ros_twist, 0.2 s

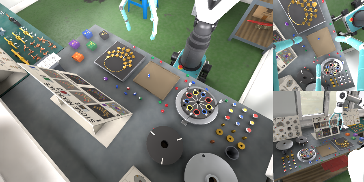R 489 -176 294, 0 0 -100, -46 89 0, 106, tips 0 -58 200, 52 30 200, -52 30 200. Base. Camera 898 60 668, -37 -29 -88, -51 86 -7

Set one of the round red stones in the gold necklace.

twist: {linear: {x: 0.052, y: -0.012, z: -0.078}, angular: {x: 0.00, y: 0.00, z: 0.63}}
gripper: {position: 0.086}
thumb: {thumb_x: 0.000, thumb_y: 0.037, thumb_z: 0.000}
index: {index_x: -0.033, index_y: -0.021, index_z: 0.000}
middle: {middle_x: 0.033, middle_y: -0.021, middle_z: 0.000}
cmd_vel: {linear: {x: 0.000, y: 0.000}, angular: {z: 0.00}}
